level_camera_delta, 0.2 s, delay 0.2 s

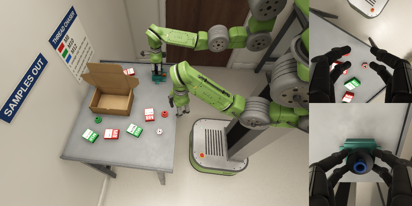R -34 782 726, 0 100 0, 10 0 99, 47, tips 19 -32 147, 18 32 147, -18 32 146, -18 -32 147. L 67 718 405, 0 100 0, 39 0 -92, 38, tips 18 27 146, 18 -27 146, -18 -28 147, -18 28 147. Camera 1703, -6 85 52, 100 7 0

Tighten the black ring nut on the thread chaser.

R500499500500516500489t500507499i500491499m500492499r500509499 L500500500500500500501t500500500i500500500m500500500
